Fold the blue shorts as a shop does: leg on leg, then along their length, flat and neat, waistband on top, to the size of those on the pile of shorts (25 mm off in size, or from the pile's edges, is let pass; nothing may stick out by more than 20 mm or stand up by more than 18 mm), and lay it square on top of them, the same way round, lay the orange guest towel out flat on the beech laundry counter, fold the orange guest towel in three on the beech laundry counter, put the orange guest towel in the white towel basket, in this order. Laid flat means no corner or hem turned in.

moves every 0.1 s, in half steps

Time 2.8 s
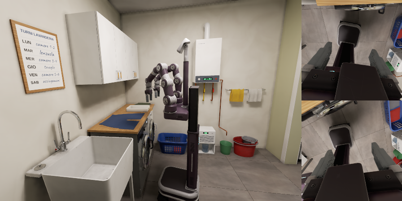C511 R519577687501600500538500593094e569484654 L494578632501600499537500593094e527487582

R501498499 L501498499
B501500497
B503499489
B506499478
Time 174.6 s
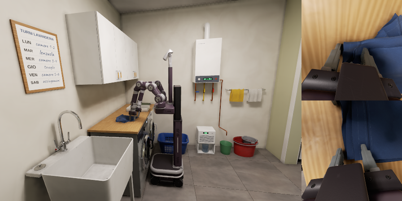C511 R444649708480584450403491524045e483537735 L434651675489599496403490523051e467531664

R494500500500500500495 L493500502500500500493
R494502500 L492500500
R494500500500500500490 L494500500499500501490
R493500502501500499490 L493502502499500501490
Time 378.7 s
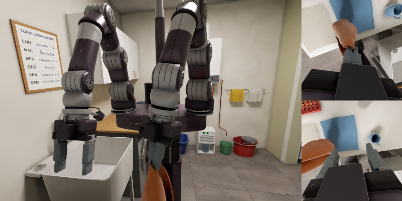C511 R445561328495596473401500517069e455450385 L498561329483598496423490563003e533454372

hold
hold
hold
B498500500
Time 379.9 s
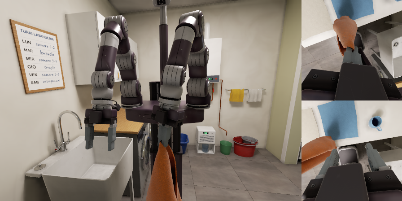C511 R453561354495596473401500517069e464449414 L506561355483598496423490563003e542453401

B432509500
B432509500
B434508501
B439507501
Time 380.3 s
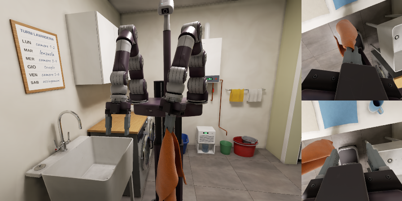C511 R462561384495596473401500517069e472450441 L515561385483598495423490563003e550454428

B444507501
B454506500
B463504500
B474503500
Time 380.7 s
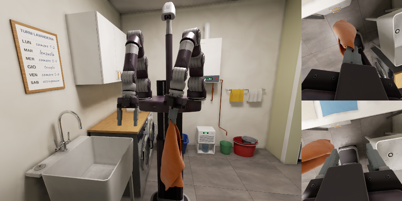C511 R468560404495596472401500517069e478450460 L521560406483598495423490563003e556454448

B485502500
hold
hold
hold
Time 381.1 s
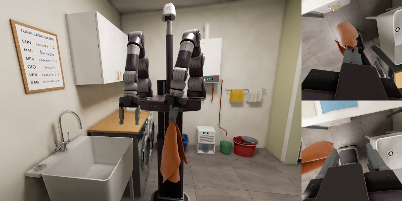C511 R469561407495596473401500517069e479450464 L522561408483598495423490563003e557454451

hold
hold
hold
hold
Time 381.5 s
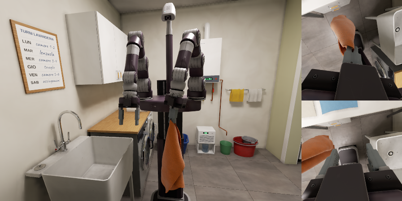C511 R469561407495596473401500517069e479450464 L522561408483598495423490563003e557454451

hold
hold
hold
hold
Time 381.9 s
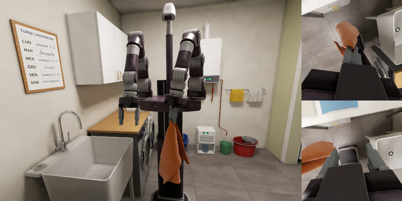C511 R469561406495596473401500517069e479450464 L522561408483598496423490563003e557454451

hold
hold
hold
hold
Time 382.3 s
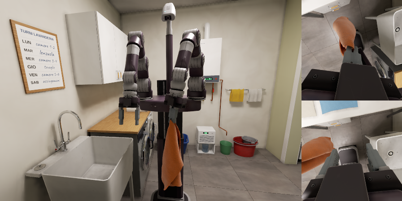C511 R469561407495596473401500517069e479450464 L522561408483598495423490563003e557454451

hold
hold
hold
hold
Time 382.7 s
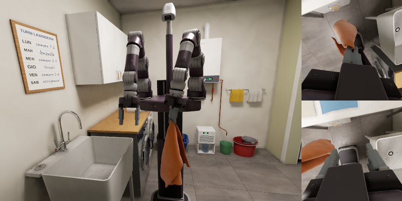C511 R469561407495596473401500517069e479450464 L522561408483598496423490563003e557454451

hold
hold
hold
hold
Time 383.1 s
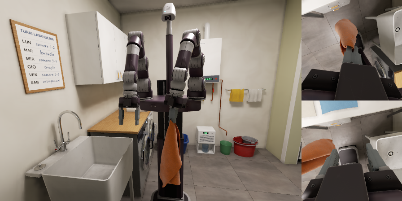C511 R469561407495596473401500517069e479450464 L522561408483598495423490563003e557454451

hold
hold
hold
hold
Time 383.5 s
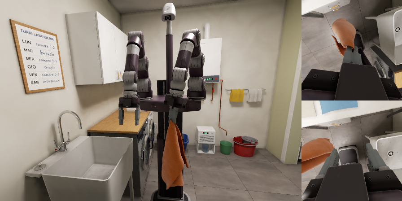C511 R469561407495596473401500517069e479450464 L522561408483598496423490563003e557454451

hold
hold
hold
hold
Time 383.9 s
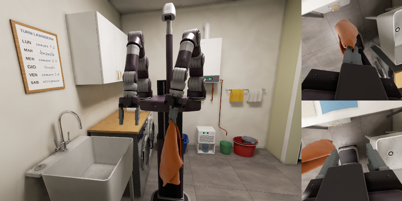C511 R469561407495596473401500517069e479450464 L522561408483598496423490563003e557454451

hold
hold
hold
hold
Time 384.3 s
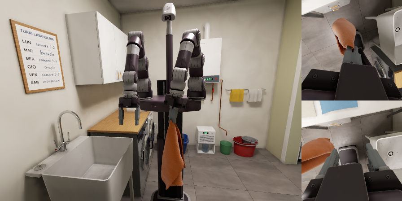C511 R469561407495596473401500517069e479450464 L522561408483598496423490563003e557454451

hold
hold
hold
hold
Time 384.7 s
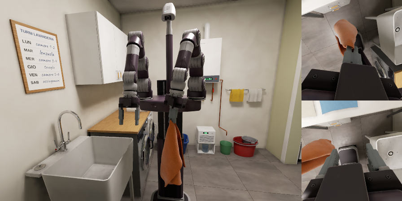C511 R469561407495596473401500517069e479450464 L522561408483598496423490563003e557454451

hold
hold
hold
hold
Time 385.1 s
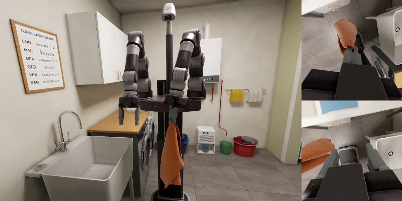C511 R469561407495596473401500517069e479450464 L522561408483598496423490563003e557454451

hold
hold
hold
hold
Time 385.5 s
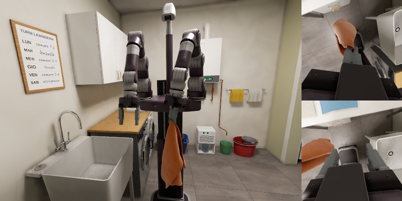C511 R469561407495596473401500517069e479450464 L522561408483598496423490563003e557454451

hold
hold
hold
hold
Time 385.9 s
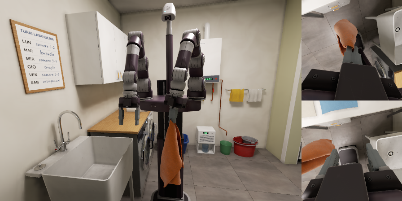C511 R469561407495596473401500517069e479450464 L522561408483598496423490563003e557454451

hold
hold
hold
hold
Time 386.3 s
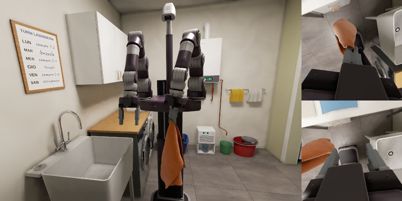C511 R469561407495596473401500517069e479450464 L522561408483598496423490563003e557454451

hold
hold
hold
hold
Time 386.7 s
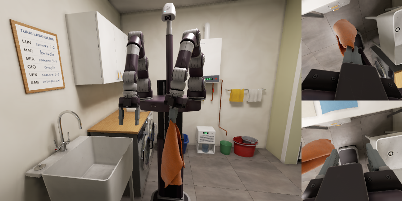C511 R469561407495596473401500517069e479450464 L522561408483598496423490563003e557454451

hold
hold
hold
hold
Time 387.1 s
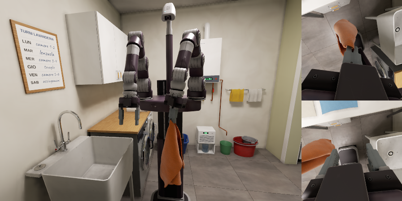C511 R469561407495596473401500517069e479450464 L522561408483598496423490563003e557454451

hold
hold
hold
hold
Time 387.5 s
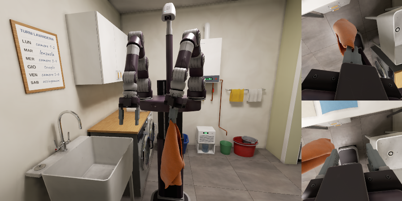C511 R469561407495596473401500517069e479450464 L522561408483598496423490563003e557454451

hold
hold
hold
hold
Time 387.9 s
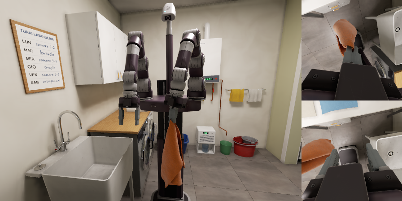C511 R469561407495596473401500517069e479450464 L522561408483598496423490563003e557454451

hold
hold
hold
hold
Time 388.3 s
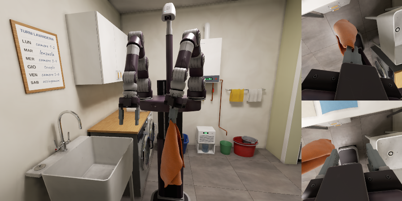C511 R469561407495596473401500517069e479450464 L522561408483598496423490563003e557454451

hold
hold
hold
hold
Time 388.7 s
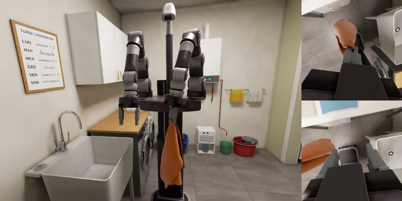C511 R469561407495596473401500517069e479450464 L522561408483598496423490563003e557454451

hold
hold
hold
hold
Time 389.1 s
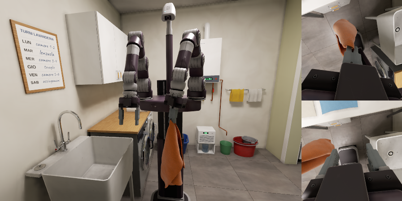C511 R469561407495596473401500517069e479450464 L522561408483598496423490563003e557454451

hold
hold
hold
hold
hold
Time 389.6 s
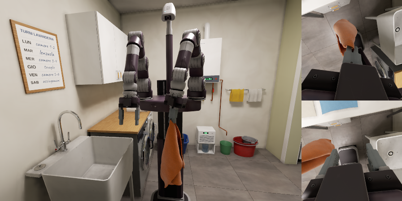C511 R469561407495596473401500517069e479450464 L522561408483598496423490563003e557454451

hold
hold
hold
hold
R501500501497500500500
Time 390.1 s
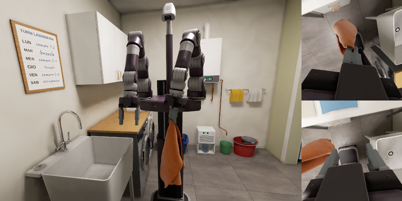C511 R469561407495596473401500517069e479450464 L522561408483598496423490563003e557454451

R501510501490500502500 L501492501
R500522500482498502497 L501486501
R499532501476498503500 L501482501
R497538500475498504500 L502480504
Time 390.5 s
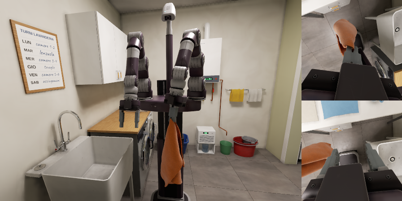C511 R469565406494592462401500516066e478451462 L522559408483598495423490563003e558453452

R500542500473498503500 L502476504
R500544500473498503496 L500474503
R500546500475498504500 L501472501
R499548501475498504500 L501470501
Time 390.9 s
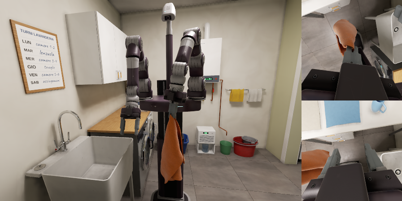C511 R468575405492584446401500515062e476459454 L522554408483598495423490563003e559451455

R499546501475498504500 L503470503
R500544503473496503497 L503470503
R502542504473490503500 L501468501
R502540507473486500500 L500466503
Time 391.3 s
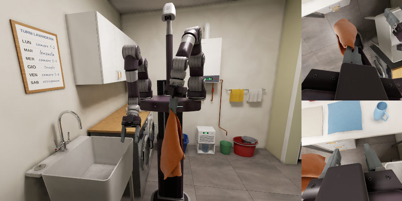C511 R468584405493573432401500511059e472473444 L522548408483598495423490563003e561449458

R505540510473484497500 L500468503
R508542515473482497497 L500470503
R511542518473482497500 L501470501
R512542519473482497500 L501470501
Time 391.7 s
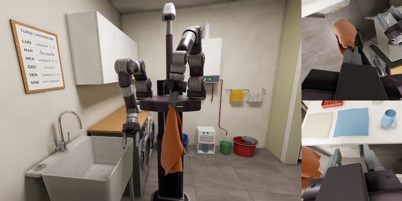C511 R469593407503559419400503498056e462492439 L522541408483598495423490563003e562447460

R514540520471482496500 L503472503
R514538523471482496497 L503476503
R516538525473482497500 L500478503
R517536523473482497500 L500480503
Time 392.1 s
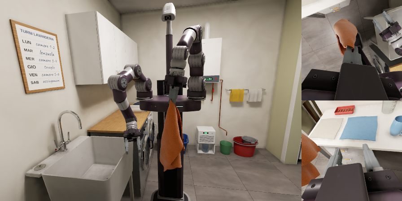C511 R472601411515542411401504485053e451513441 L522537408483598495423490563003e564446462

R518532522473482497500 L503482503
R520530520473482497497 L503484503
R518526516473482497500 L503488503
R518522516474482499500 L501492501
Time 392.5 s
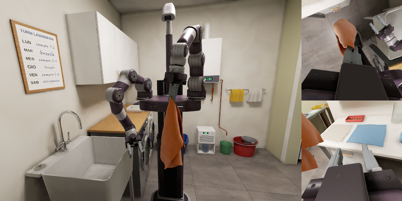C511 R475608414527524407404502473050e443531448 L522534408483598496423490563003e564445463

R519518514479482497500
R522516512484480494500
R526514507488480492500
R527512506488480492497
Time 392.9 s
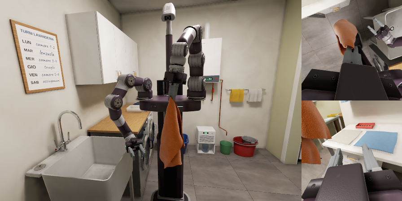C511 R480611416540510409408501460050e441541452 L522533408483598496423490563003e564445463

R532512507488480492500
R533510505487480494500
R533510505487480494500
R531508504487480491500
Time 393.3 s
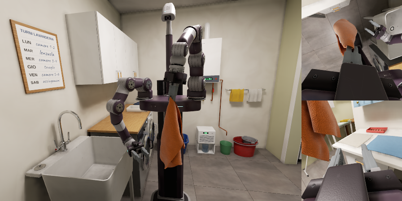C511 R486614417553499415415502447047e443548453 L522533408483598496423490563003e564445463

R529508504488480492500
R527506503487480494497
R523504504487480494500
R519504503488482492500
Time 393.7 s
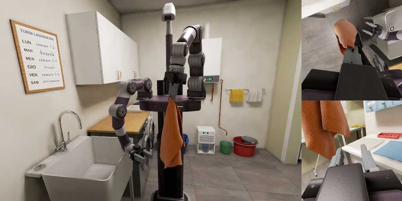C511 R491616417565488425424501435044e446555452 L522533408483598496423490563003e564445463

R511502502493488496500 L503498503
hold
hold
hold
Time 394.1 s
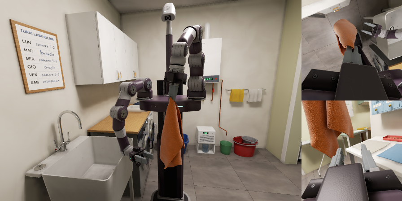C511 R492616417568484429428500431044e447557452 L522533408483598496423490563003e564445463

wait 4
L504498501
hold
hold
R503498500
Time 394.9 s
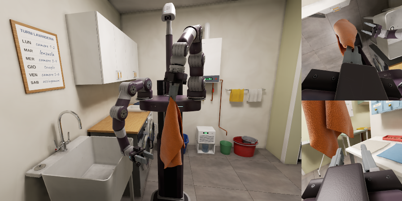C511 R492616417568484429428500431044e447557452 L522533408483598496423490563003e564445463

hold
hold
hold
hold
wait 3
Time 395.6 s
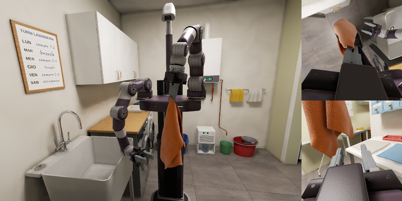C511 R492616417568484429428500431044e447557452 L522533408483598496423490563003e564445463

R511496494
R522494485
R530492478
R534490474
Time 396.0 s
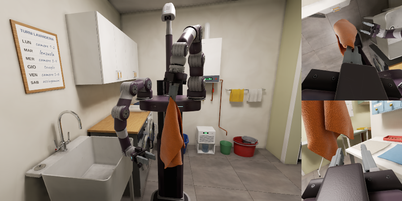C511 R496615414568484429428500431044e451556449 L522533408483598496423490563003e564445463

R535490470
R536490468
R535492473
R531492474
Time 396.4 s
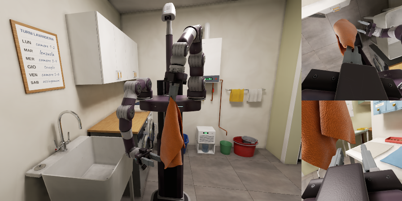C511 R503614407568484429428500431044e460555443 L522533408483598496423490563003e564445463

R527492476
R527490476
R527490476
R527492476499500499497
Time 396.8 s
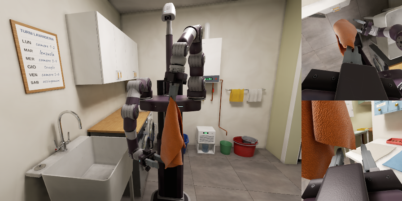C511 R509612402568484429428500431044e468553439 L522533408483598496423490563003e564445463

R526494477
R523494480
R519492482
R517492483
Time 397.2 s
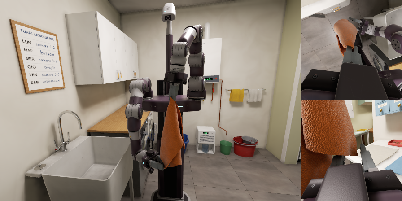C511 R513611397568483429428500431041e473552437 L522533408483598496423490563003e564445463

R512494489
R510496495
R504498498
hold
